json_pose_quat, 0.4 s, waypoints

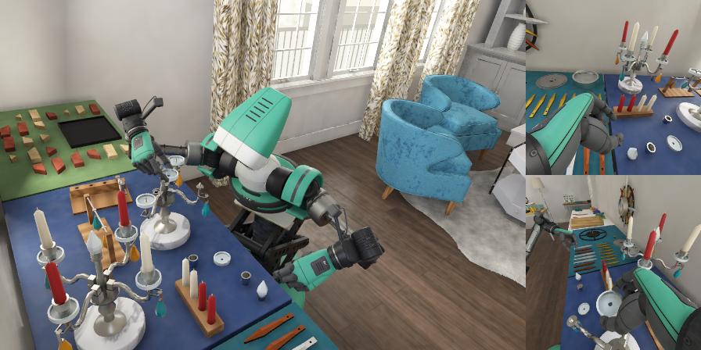R 526 -66 298, -36 48 -80, 81 59 -1, 34, tips 15 12 124, 15 77 125, 7 45 63, -10 42 56, -22 41 51. L 551 370 202, -13 -68 -72, -98 19 0, 14, tips 15 -26 124, 16 -68 126, 6 -43 74, -10 -40 66, -21 -39 59. Base. Camera 1167 648 891, -73 -44 -52, -56 82 9
{"right": {"position": [0.526, -0.066, 0.298], "rotation": [0.282, -0.433, -0.844, -0.141], "gripper": 0.034, "thumb": [0.015, 0.012, 0.124], "index": [0.015, 0.077, 0.125], "middle": [0.007, 0.045, 0.063], "ring": [-0.010, 0.042, 0.056], "little": [-0.022, 0.041, 0.051]}, "left": {"position": [0.551, 0.370, 0.202], "rotation": [0.288, 0.589, -0.717, 0.238], "gripper": 0.014, "thumb": [0.015, -0.026, 0.124], "index": [0.016, -0.068, 0.126], "middle": [0.006, -0.043, 0.074], "ring": [-0.010, -0.040, 0.066], "little": [-0.021, -0.039, 0.059]}, "base": [0.000, 0.000, 0.000]}

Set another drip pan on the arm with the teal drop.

{"right": {"position": [0.454, -0.022, 0.272], "rotation": [0.297, -0.313, -0.897, -0.091], "gripper": 0.018, "thumb": [0.016, 0.031, 0.122], "index": [0.017, 0.059, 0.122], "middle": [0.007, 0.044, 0.063], "ring": [-0.010, 0.041, 0.057], "little": [-0.021, 0.041, 0.052]}, "left": {"position": [0.552, 0.370, 0.202], "rotation": [0.290, 0.590, -0.715, 0.239], "gripper": 0.015, "index": [0.015, -0.068, 0.126], "middle": [0.007, -0.044, 0.073]}}
